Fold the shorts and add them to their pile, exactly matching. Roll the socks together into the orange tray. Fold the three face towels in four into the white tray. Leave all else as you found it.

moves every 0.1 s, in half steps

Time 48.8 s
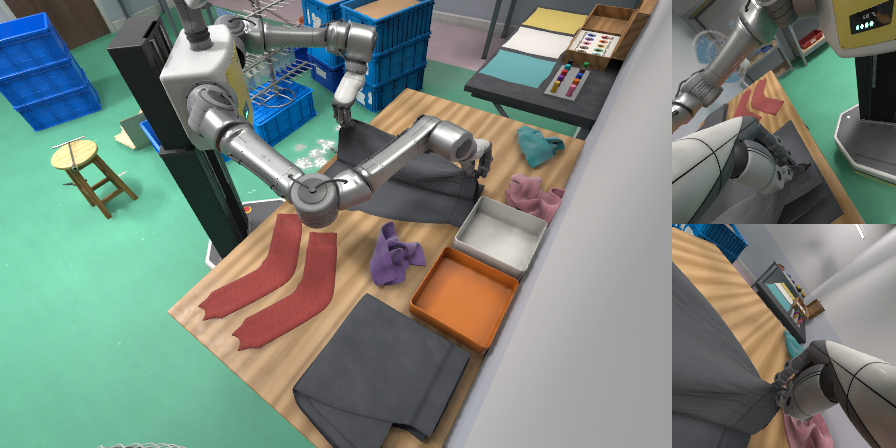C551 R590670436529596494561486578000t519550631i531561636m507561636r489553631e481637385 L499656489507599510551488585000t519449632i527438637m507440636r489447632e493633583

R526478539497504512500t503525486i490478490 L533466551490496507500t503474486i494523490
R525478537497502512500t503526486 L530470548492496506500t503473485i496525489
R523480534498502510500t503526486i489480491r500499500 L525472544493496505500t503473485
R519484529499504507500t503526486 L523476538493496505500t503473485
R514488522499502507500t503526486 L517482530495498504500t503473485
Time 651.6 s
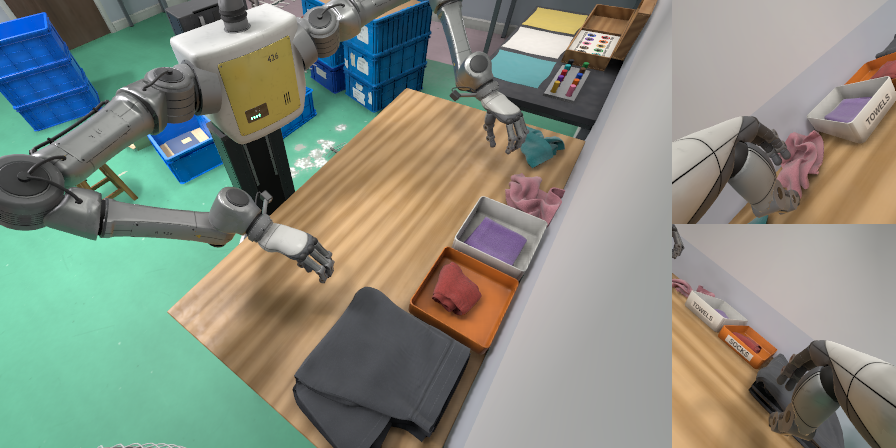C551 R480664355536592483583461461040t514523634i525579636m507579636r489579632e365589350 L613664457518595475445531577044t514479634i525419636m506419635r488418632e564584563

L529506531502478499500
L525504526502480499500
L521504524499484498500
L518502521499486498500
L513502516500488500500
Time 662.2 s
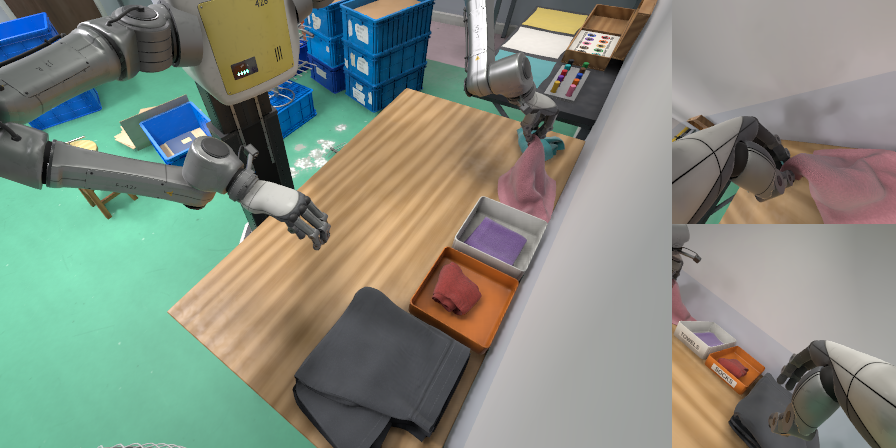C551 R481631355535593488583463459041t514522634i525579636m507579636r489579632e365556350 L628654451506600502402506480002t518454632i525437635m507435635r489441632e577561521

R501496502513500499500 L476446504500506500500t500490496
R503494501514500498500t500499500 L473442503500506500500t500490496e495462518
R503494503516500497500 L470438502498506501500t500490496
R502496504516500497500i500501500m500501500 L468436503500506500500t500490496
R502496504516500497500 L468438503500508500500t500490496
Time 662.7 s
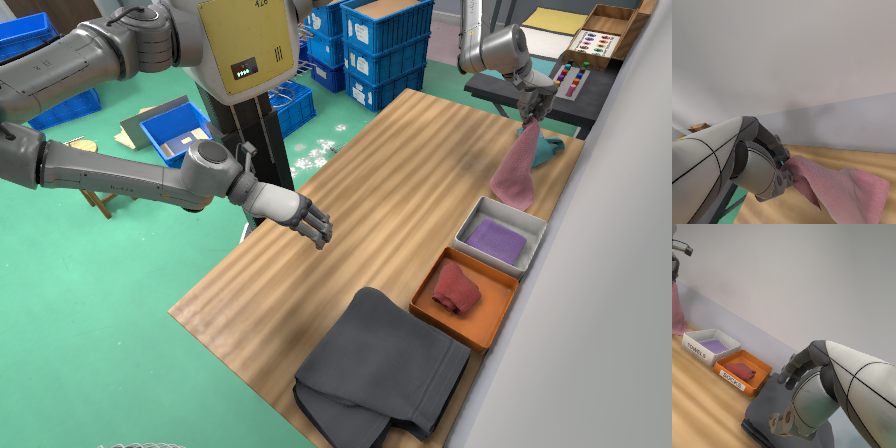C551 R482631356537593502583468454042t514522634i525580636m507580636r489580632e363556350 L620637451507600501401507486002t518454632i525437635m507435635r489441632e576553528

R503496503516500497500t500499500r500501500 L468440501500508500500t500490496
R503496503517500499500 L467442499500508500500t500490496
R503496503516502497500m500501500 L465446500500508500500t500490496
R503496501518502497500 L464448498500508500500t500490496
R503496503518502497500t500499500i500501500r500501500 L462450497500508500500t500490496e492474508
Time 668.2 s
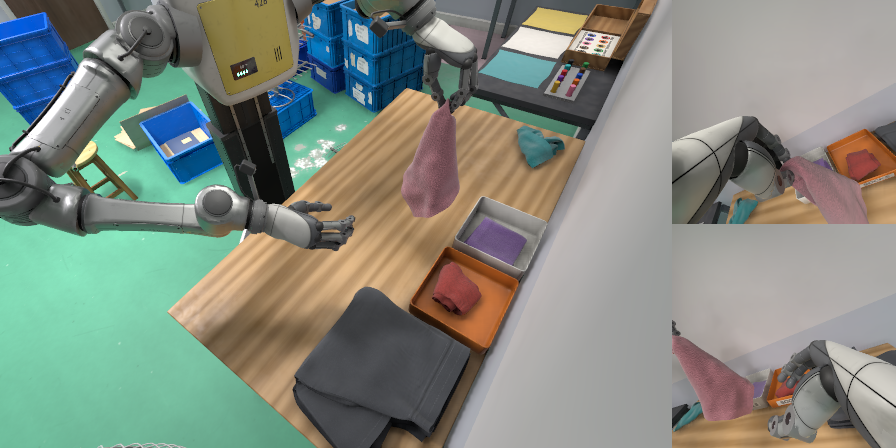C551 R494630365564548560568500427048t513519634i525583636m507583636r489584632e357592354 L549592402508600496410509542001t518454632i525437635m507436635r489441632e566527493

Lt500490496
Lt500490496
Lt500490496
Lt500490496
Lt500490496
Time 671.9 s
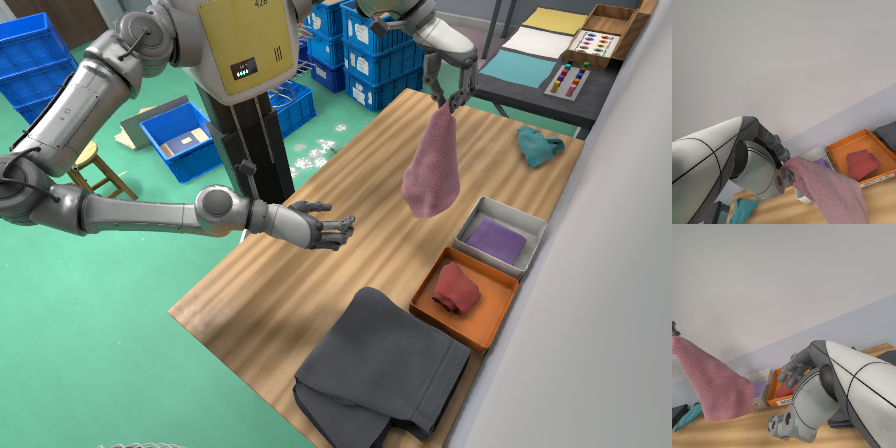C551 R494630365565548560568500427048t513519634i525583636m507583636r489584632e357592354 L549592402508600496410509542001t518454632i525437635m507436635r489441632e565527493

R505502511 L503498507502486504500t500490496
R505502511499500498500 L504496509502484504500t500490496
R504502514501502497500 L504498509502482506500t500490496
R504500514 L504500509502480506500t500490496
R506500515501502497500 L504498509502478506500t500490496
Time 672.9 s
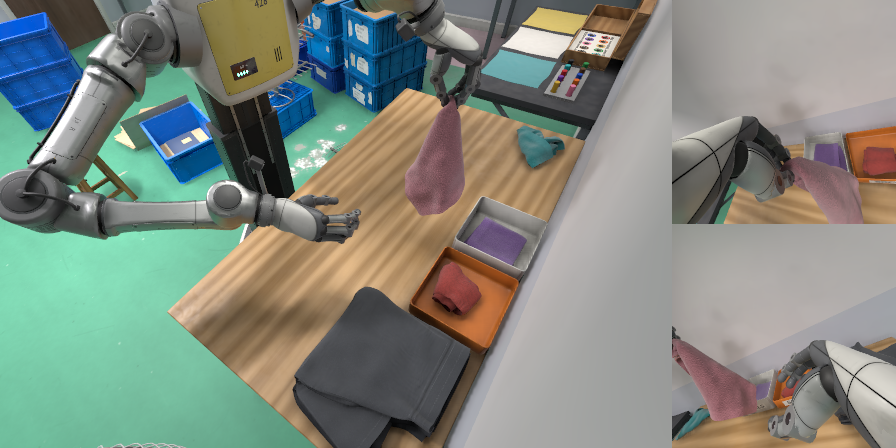C551 R497631371568543559565499424048t513519634i525583636m507583636r489584632e359602356 L551592406498600501400498505001t518454632i525437635m507436635r489441632e563525488

R508504518e512516502 L508496514503470507500t500490496
R509504520501502497500e512518503 L508498514503470507500t500490496
R509504520500502496500 L507500512503470507500t500490496
R509504520503504497500t500501500 L507500512504468509500t500490496e489490485
R511502519 L506500515504468509500t500490496e486486487
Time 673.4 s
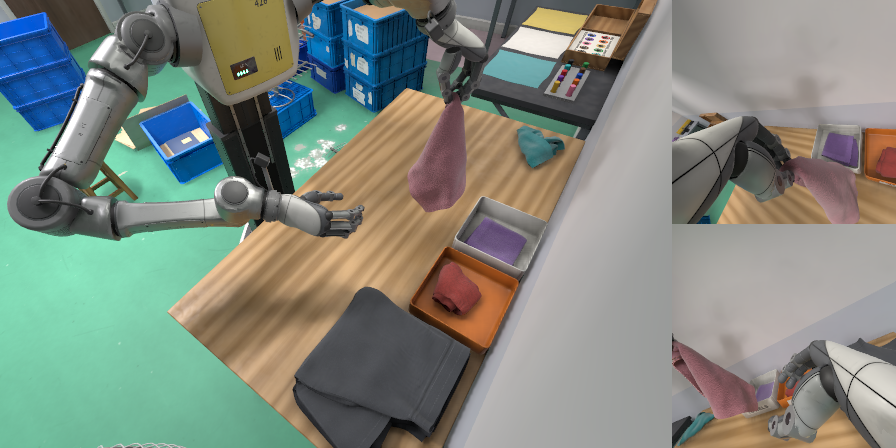C551 R499633375571541558563500423047t513519634i524582636m507582636r489583632e361607358 L553593408490599502403491477001t518455632i525437635m507436635r489441632e561524485

R509502520503502497500 L506498515503468507500t500490496e484480487
R509504520503502497500 L508498514505470507500t500490496e484480487
R508504518501504497500 L510498513503470507500t500490496e486484487
R509504520501504497500 L508500514504468509500t500490496e486484487
R509504520501502497500 L508500514504468509500t500490496e484484487
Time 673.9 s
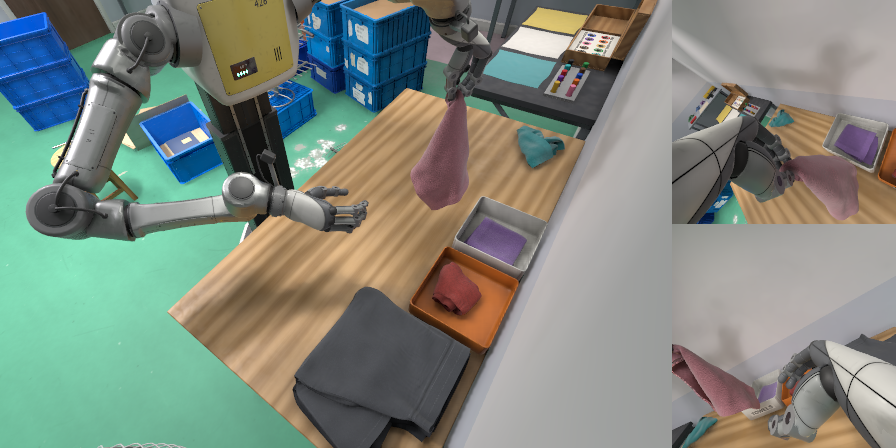C551 R502634380573538556561500421047t513519634i524582636m507582636r489583632e363614360 L555593411482598502414485451001t518455632i525437635m507436635r489441632e558519483

R511504519503502497500 L507498512503470507500t500490496e486488488
R510502518m500499500r500499500 L506500513503472507500t500490496e486488488
R508502518501502497500 L506498515503472507500t500490496e484482487
R507502517501504497500 L506498515503472507500t500490496e484482487
R507504517 L506498513503474507500t500490496e488492488
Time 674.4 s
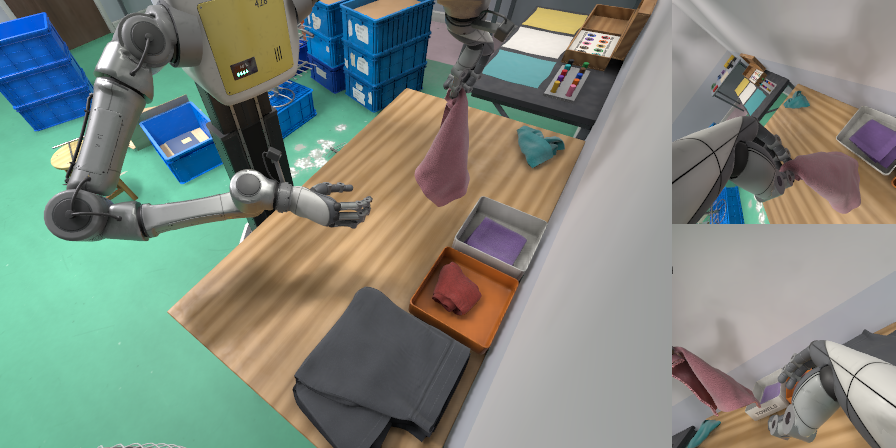C551 R504635384575535556559500420046t513519634i524582636m507581636r489582632e365620363 L556593414475597499431481430001t518455632i525438635m507436635r489441632e554514482

R507502517501502497500t500501500i500499500 L506500513502474506500t500490496e490496487
R506504515503502497500 L507500512502476506500t500490496e493500490
R506502515 L507498510502478506500t500490496e496500491
R505502515502502499500 L505498511502480506500t500490496e493498488
R504500514r500499500 L502498510502480506500t500490496e487492486
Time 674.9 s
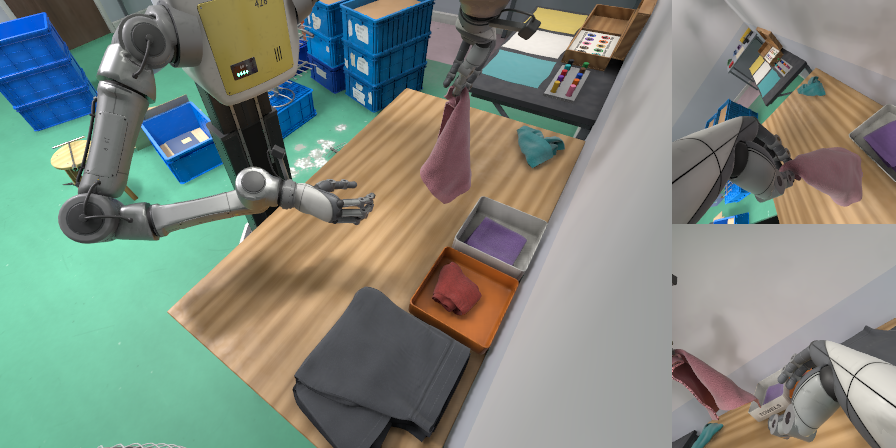C551 R506636387577533555558500419045t514520634i524581636m507581636r489582632e367625365 L558593416470595495447480418001t518455632i525438635m507436635r489441632e552512481

R505502511501502497500 L502500510504484505500t500490496e491496489
R505500511 L503498507502486504500t500490496
R504502509 L503500507502488504500t500490496
R501500508 L503500507501490502500t500490496
Lt500490496
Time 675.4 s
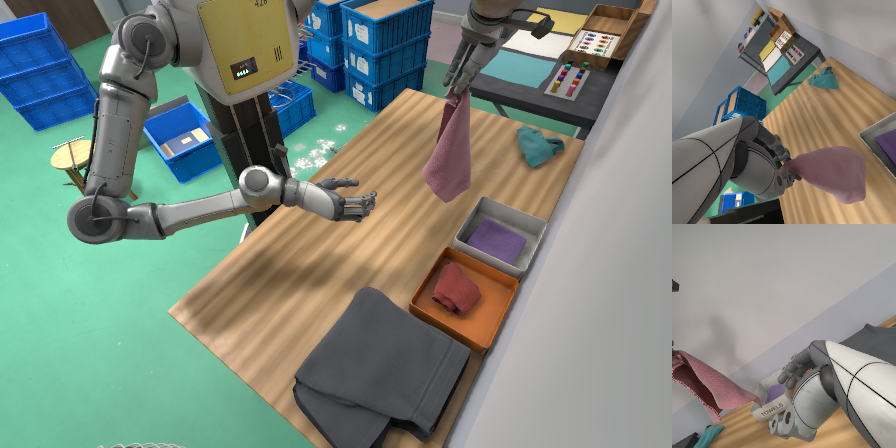C551 R507636389578532554557500418045t514520634i524581636m507581636r489581632e368628367 L559593417468594493460480410001t518455632i525438635m507436635r489441632e551511480

L497498503500498500500t500490496
R499498503 Lt500490496
Lt500490496
Lt500490496
Lt500490496
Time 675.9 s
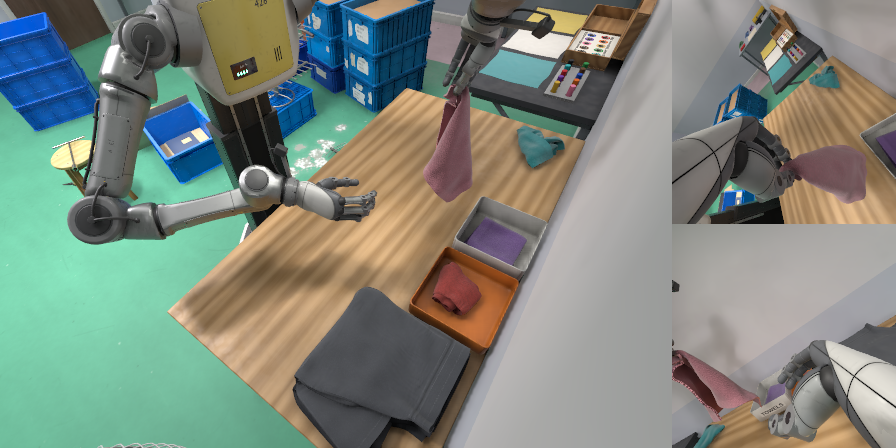C551 R507636389578532554557500418045t514520634i524581636m507581636r489581632e368628367 L558593417468594493461480410001t518455632i525438635m507436635r489441632e551511481

Lt500490496
Lt500490496
Lt500490496
Lt500490496
Lt500490496
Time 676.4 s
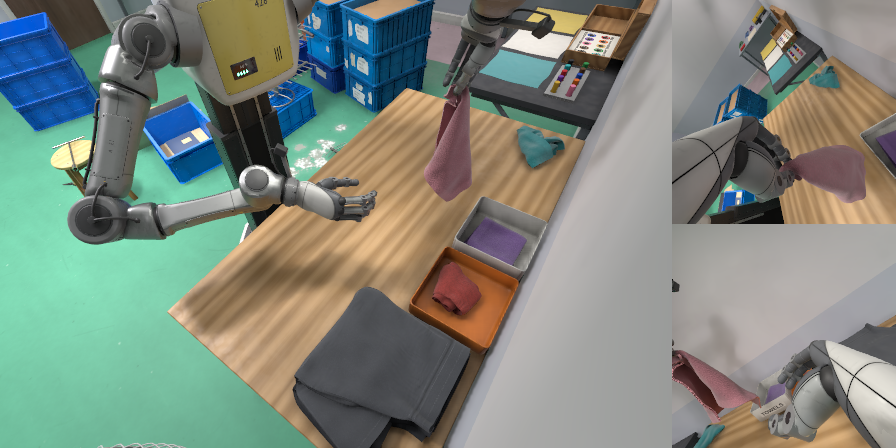C551 R507636389578532554557500418045t514520634i524581636m507581636r489581632e368628367 L558593417468594493461480410001t518455632i525438635m507436635r489441632e551511481

Lt500490496
Lt500490496
Lt500490496
Lt500490496
Lt500490496
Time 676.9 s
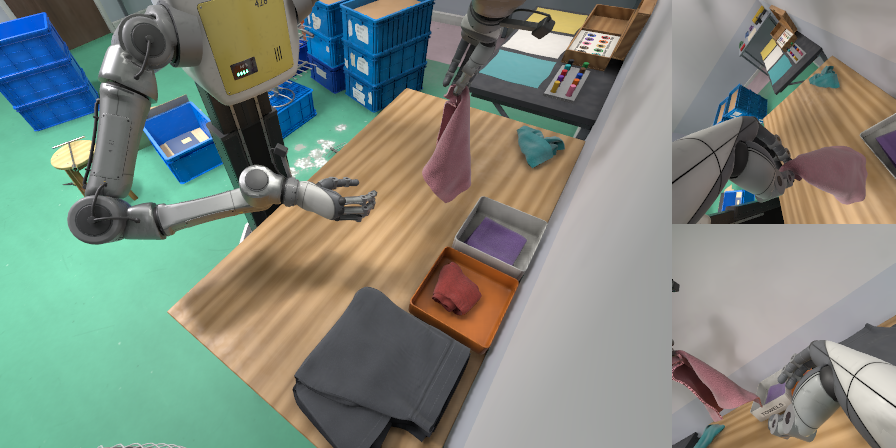C551 R507636389578532554557500418045t514520634i524581636m507581636r489581632e368628367 L558593417468594493461480410001t518455632i525438635m507436635r489441632e551511481

Lt500490496
Lt500490496
Lt500490496
Lt500490496
Lt500490496
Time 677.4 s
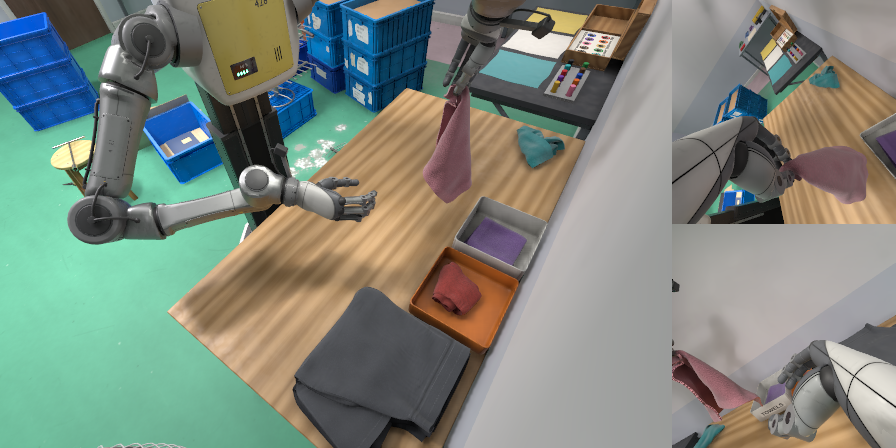C551 R507636389578532554557500418045t514520634i524581636m507581636r489581632e368628367 L558593417468594493461480410001t518455632i525438635m507436635r489441632e551511481

Lt500490496
Lt500490496
Lt500490496
Lt500490496
Lt500490496
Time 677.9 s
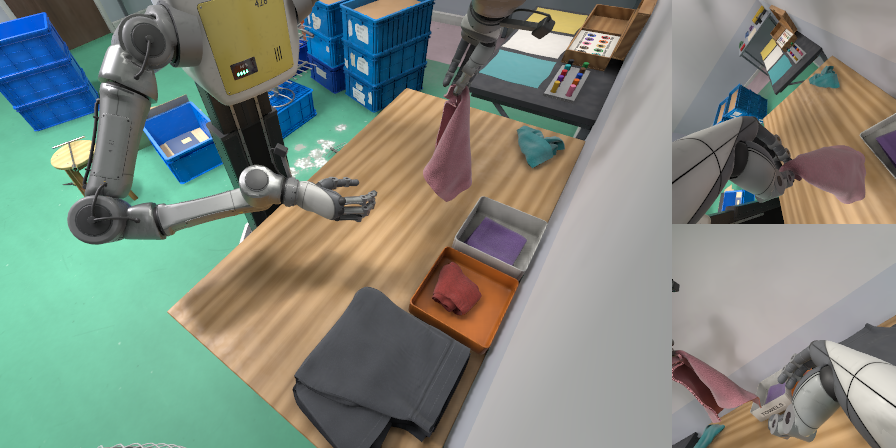C551 R507636389578532554557500418045t514520634i524581636m507581636r489581632e368628367 L558593417468594493461480410001t518455632i525438635m507436635r489441632e551511481

R505498507500502500500t500502500i500499500m500499500r500499500 Lt500490496
R516500517501504497500t500507499i500496499m500497499 Lt500490496
R525502528501506497500t500502500i500498500r500498500 Lt500490496
R534502538501508497500t500504499i500497499 Lt500490496
R541502545503510497500t500499500i501500500e556546528 Lt500490496
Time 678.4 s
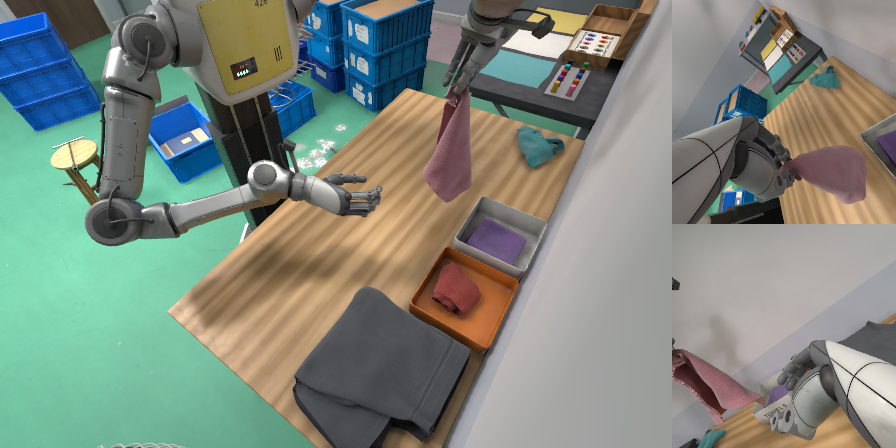C551 R512637394580530552554500416038t514524634i524578635m507579635r489579632e374634371 L558593417468594493461480410001t518455632i525438635m507436635r489441632e551511480

R547504549502510495500t500502500i500499500r500499500e563552536 Lt500490496
R551502552502510495500t500506499i500497500m500499500r500498500e567554545 Lt500490496
R553504553502512495500t500500501i500499500m500498500e571554552 Lt500490496
R553504553502512495500t500502500i500499500m500499500r500498500 Lt500490496
R553504551502512495500t500498501 L499498503t500490496
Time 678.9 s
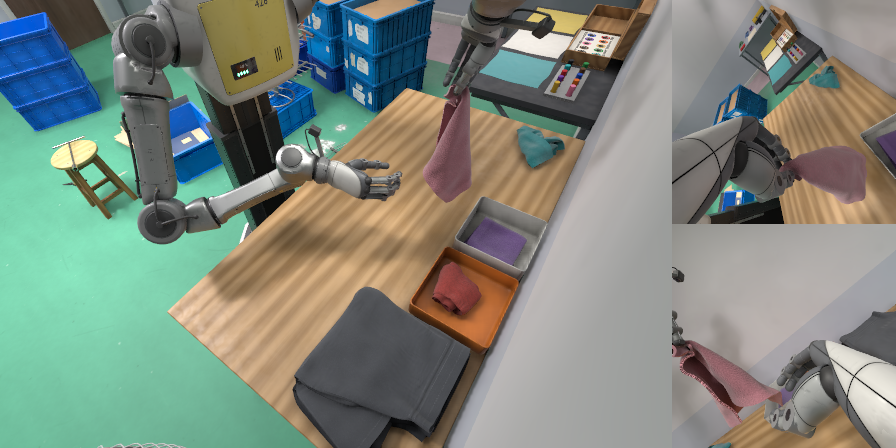C551 R526638406586525544546500411034t515527634i525576635m507577635r489577631e390648383 L558593417468594493461480410001t518455632i525438635m507436635r489441632e551511480

R550502550502510495500i500501500r500498500e565538559 Lt500490496
R546502546503510497500t500505499i500498500m500499500e561530554 Lt500490496
R543502540503510497500t500501500i500500501m500500501e553526551 Lt500490496
R540504533502508495500i500501501e547522549 Lt500490496
R537502530502508495500t500504500i500498500m500499500e542518547 Lt500490496
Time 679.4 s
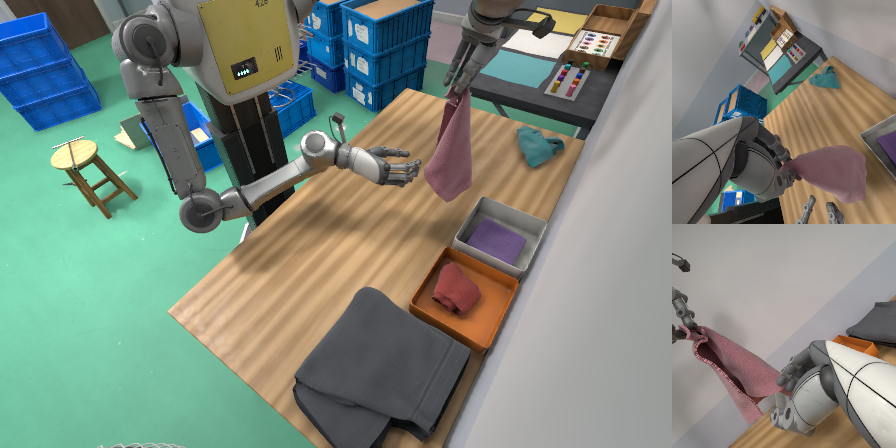C551 R539639417591521537538500407033t515528634i525576636m507577636r489575631e405656398 L559593417468594493461480410001t518455632i525438635m507436635r489441632e551511480

R535502526502508495500t500499500m500497500e540514546 Lt500490496
R533500525502508495500t500499500r500499500e538510542 Lt500490496
R532502523502506495500e535508535 Lt500490496
R529502522 Lt500490496
R528500520501502497500 Lt500490496
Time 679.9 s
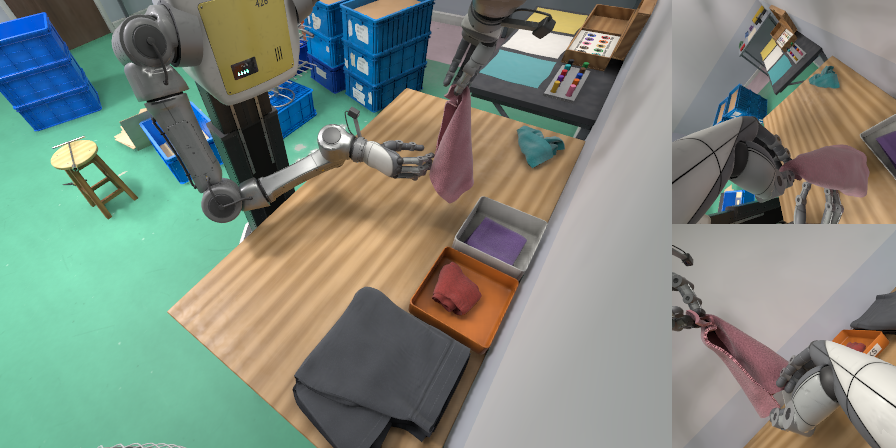C551 R548640423593517532532500405030t515528634i525574635m507574636r489574631e414659408 L559593418468594493461480410001t518455632i525438635m507436635r489441632e551511480

R526498519501502497500 Lt500490496
R524500520501502497500 Lt500490496
R521500517499502498500e526496515 Lt500490496
R517498514 Lt500490496
R510498509 Lt500490496
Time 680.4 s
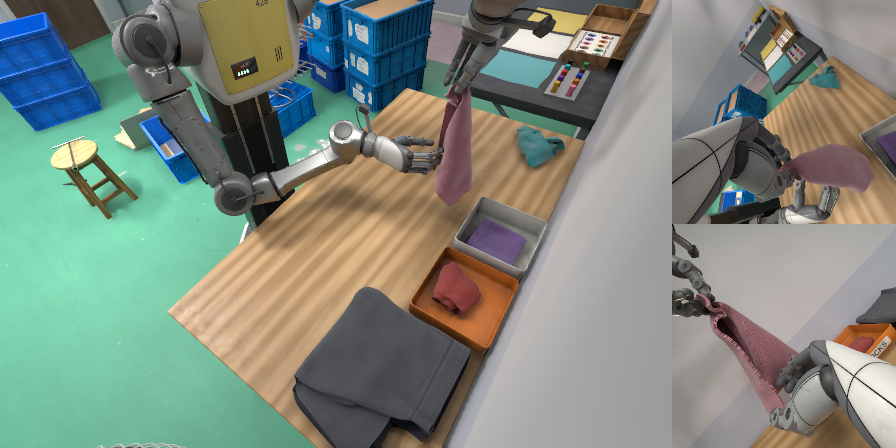C551 R554640427594515530531500405030t515528634i525574635m507574636r489574631e420659414 L559593418468594492461479410001t518455632i525438635m507436635r489441632e551511480

R504498505 Lt500490496
Lt500490496
Lt500490496
Lt500490496
Lt500490496
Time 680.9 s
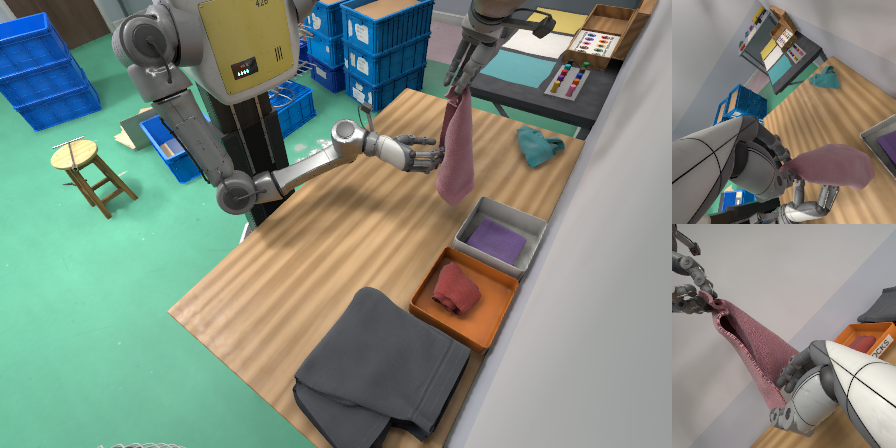C551 R556640428594515530531500405030t515528634i525574635m507574636r489574631e421659414 L559593417467594493461479410001t518455632i525438635m507436635r489441632e551511480

Lt500490496
R495498498 Lt500490496
Lt500490496
R495498498 Lt500490496
Lt500490496
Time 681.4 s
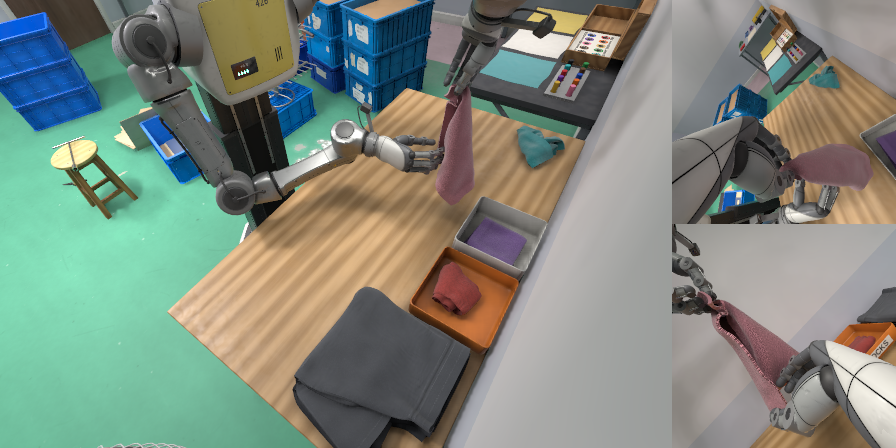C551 R555640428594515530531500405030t515528634i525574635m507574636r489574631e421659414 L559593417467594493461479410001t518455632i525438635m507436635r489441632e551511480

Lt500490496
Lt500490496
Lt500490496
Lt500490496
Lt500490496
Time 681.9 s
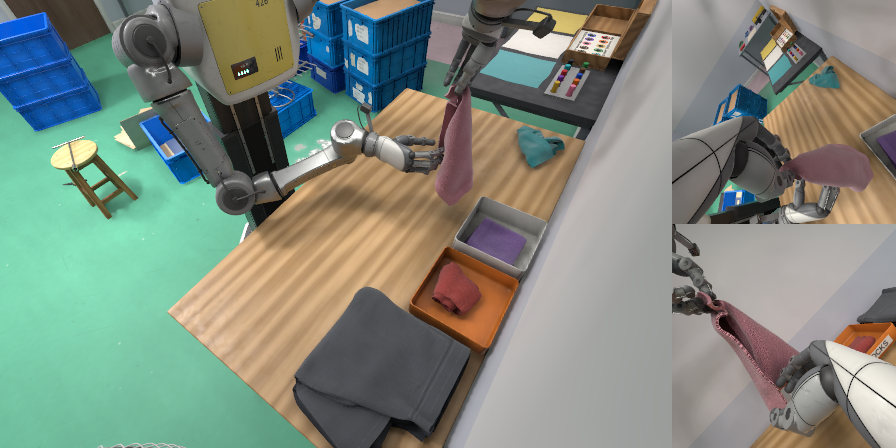C551 R555640428594515530531500405030t515528634i525574635m507574636r489574631e421659414 L559593417467594493461479410001t518455632i525438635m507436635r489441632e551511480

Lt500490496
Lt500490496
Lt500490496
Lt500490496
Lt500490496
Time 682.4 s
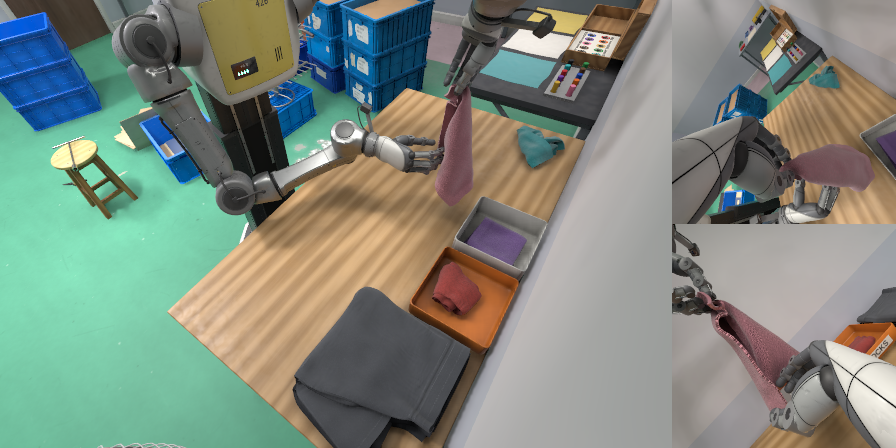C551 R555640428594515530531500405030t515528634i525574635m507574636r489574631e421659414 L559593417467594493461479410001t518455632i525438635m507436635r489441632e551511480

Lt500490496
Lt500490496
Lt500490496
Lt500490496
Lt500490496
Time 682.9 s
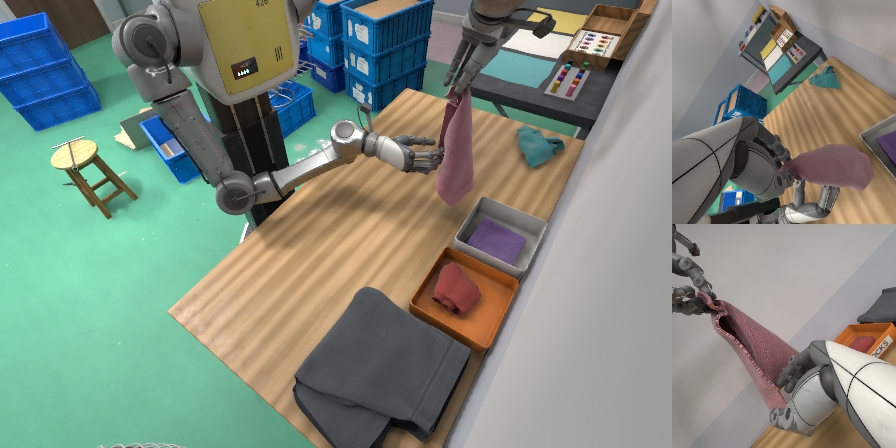C551 R555640428594515530531500405030t515528634i525574635m507574636r489574631e421659414 L559593417467594493461479410001t518455632i525438635m507436635r489441632e551511480

Lt500490496
R496498502 Lt500490496
R498498505 Lt500490496
R501496508 Lt500490496
R502496510 Lt500490496
R503496512 Lt500490496
R504496514 Lt500490496
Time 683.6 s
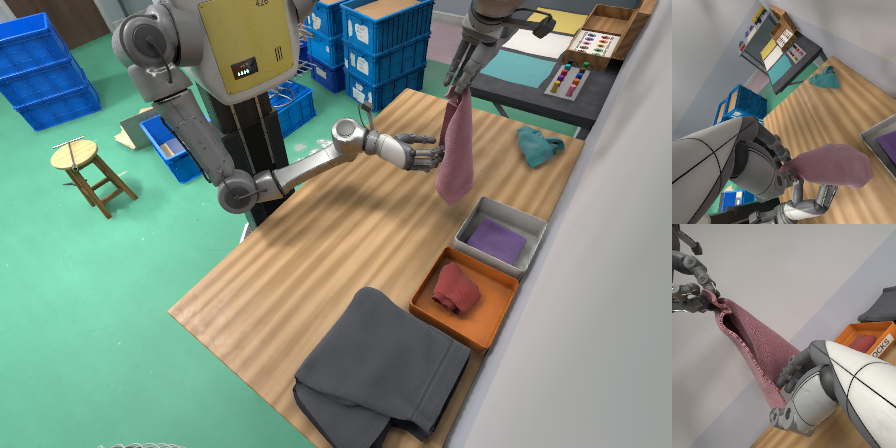C551 R556640430594515530531500405030t515528634i525574635m507574636r489574631e422659415 L559593417467594493461479410001t518455632i525438635m507436635r489441632e551511480

R505496515 Lt500490496
R504496514 Lt500490496
R502498510 Lt500490496
R501498506 Lt500490496
Re505498496 Lt500490496
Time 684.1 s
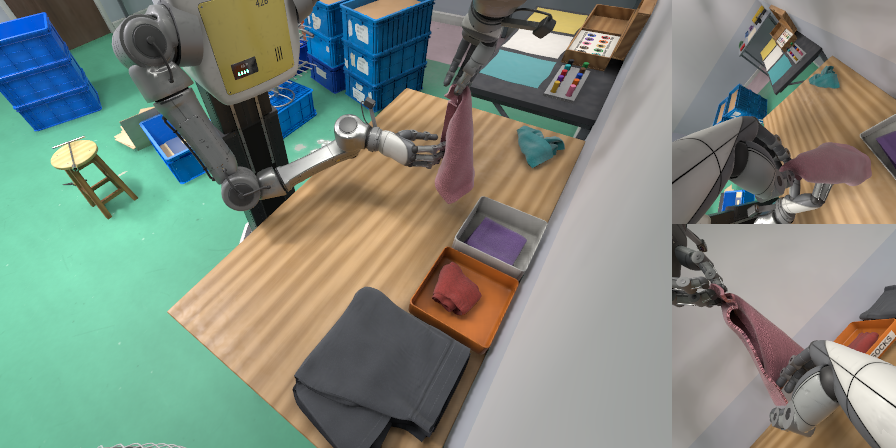C551 R557639432594515530531500405030t515528634i525574635m507574636r489574631e424659418 L559593418467594492461479410001t518455632i525438635m507436635r489441632e551511480

Lt500490496
Lt500490496
Lt500490496
Lt500490496
R494498501502502499500 Lt500490496
R490500502501504497500 Lt500490496
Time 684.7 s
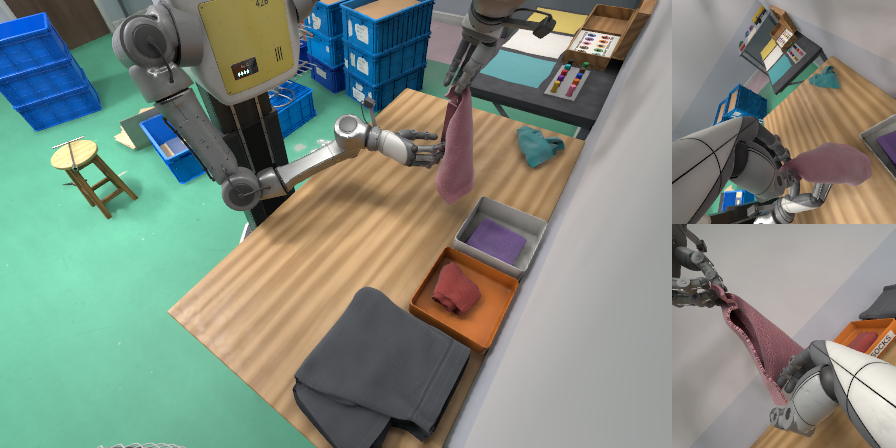C551 R557639433594514530530500405030t515528634i525574635m507574636r489574631e424659418 L559593417467594493461479410001t518455632i525438635m507436635r489441632e551511480

R485500506500504496500 Lt500490496
R482502510500504496500 Lt500490496
R481502511503506497500 Lt500490496
R482502510501506497500 Lt500490496
R485502506501504497500 Lt500490496
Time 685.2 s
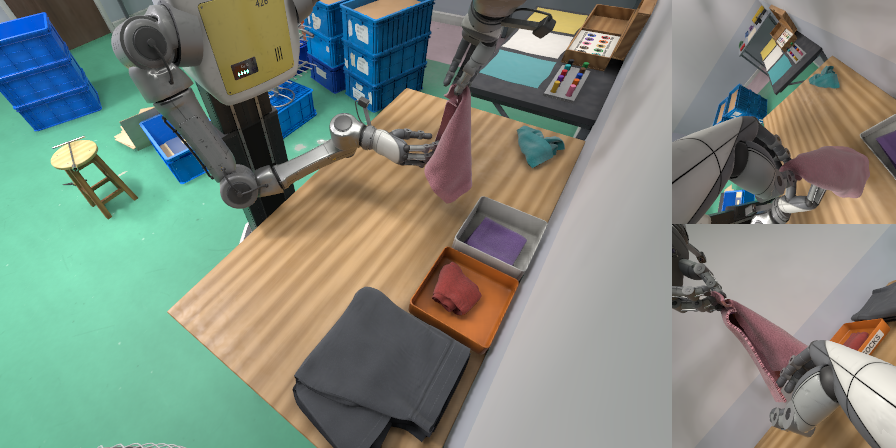C551 R553640435596512525526500403030t515528634i525574635m507574636r489574631e421661422 L559593418467594492461479410001t518455632i525438635m507436635r489441632e551511480

Lt500490496
Lt500490496
Lt500490496
Lt500490496
Lt500490496
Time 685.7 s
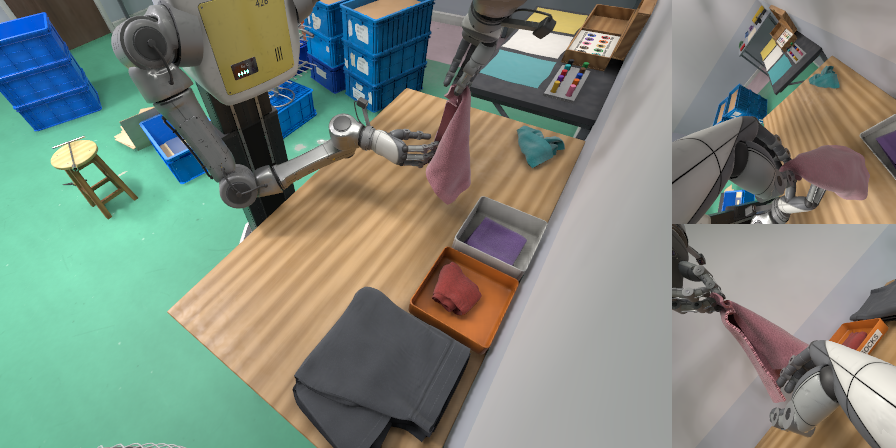C551 R553640435596511525525500403030t515528634i525574635m507574636r489574631e420661423 L559593417467594493461479410001t518455632i525438635m507436635r489441632e551511480

Lt500490496
Lt500490496
Lt500490496
Lt500490496
Lt500490496
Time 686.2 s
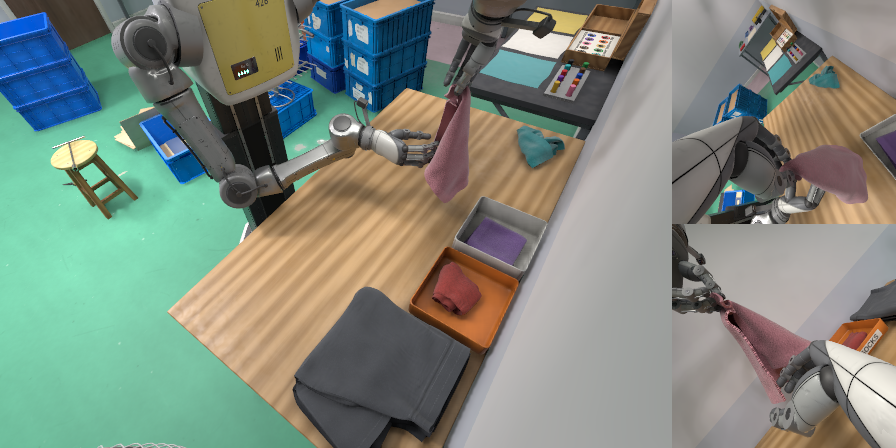C551 R553640435596511525525500403030t515528634i525574635m507574636r489574631e420661423 L559593417467594492461479410001t518455632i525438635m507436635r489441632e551511480

Lt500490496
Lt500490496
Lt500490496
Lt500490496
Lt500490496
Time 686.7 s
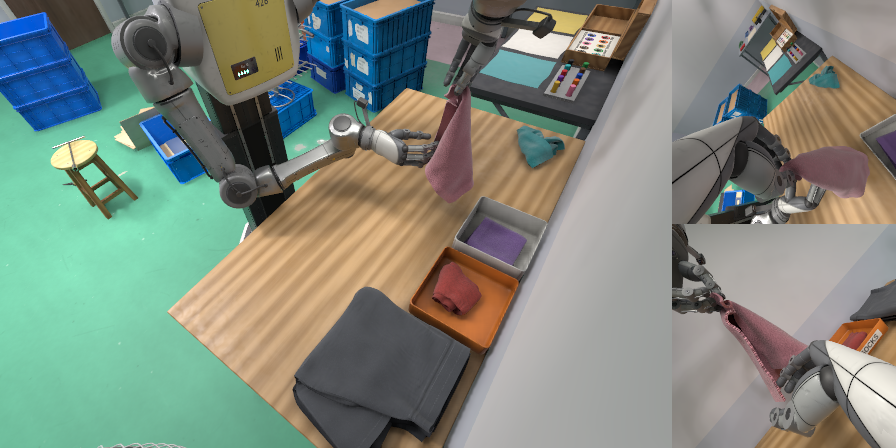C551 R553640435596511525525500403030t515528634i525574635m507574636r489574631e420661423 L559593417467594492461479410001t518455632i525438635m507436635r489441632e551511480

Lt500490496
Lt500490496
Lt500490496
Lt500490496
Lt500490496
